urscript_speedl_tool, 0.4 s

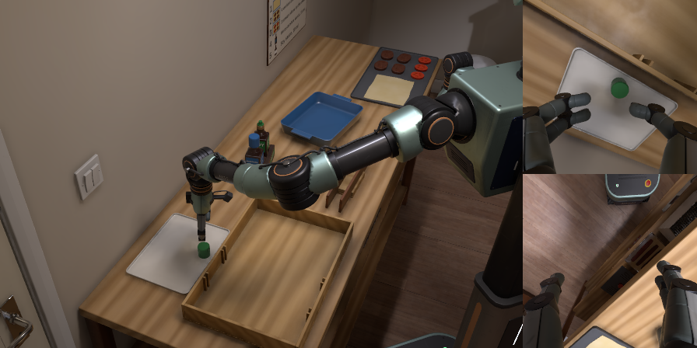R 622 1108 1639, 0 100 0, -94 0 -33, 126, tips 0 -75 146, 12 74 147, -12 74 147. L -165 1139 1167, -4 100 1, 3 1 -100, 48, tips 0 33 130, 12 -31 131, -12 -32 131. Base. Camera 1229, 0 63 78, 100 0 0

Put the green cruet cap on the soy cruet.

speedl(in_tool([0.000, 0.000, 0.000, 0.00, 0.00, 0.00]), a=5) # right
rq_move(0) # right
set_thumb([0.000, 0.000, 0.000]) # right
set_index([0.000, 0.000, 0.000]) # right
set_middle([0.000, 0.000, 0.000]) # right
speedl(in_tool([-0.003, 0.030, 0.019, -0.03, 0.05, -0.15]), a=5) # left
rq_move(158) # left
set_thumb([0.000, 0.000, 0.000]) # left
set_index([0.000, 0.000, 0.000]) # left
set_middle([0.000, 0.000, 0.000]) # left
set_base([0.000, 0.000, 0.000])
